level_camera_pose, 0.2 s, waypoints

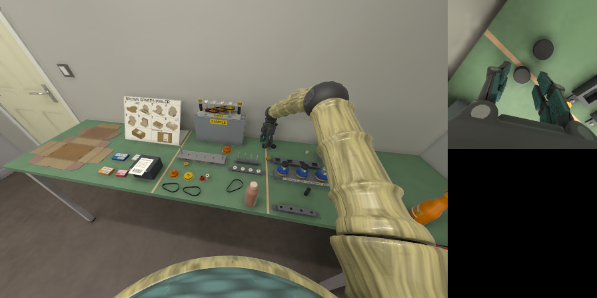R 303 665 857, 0 100 0, 31 0 -95, 54. Base. Camera 1575, 0 65 76, 100 0 0
R576666464500600500531500405054 B500500500

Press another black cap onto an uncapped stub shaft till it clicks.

hold
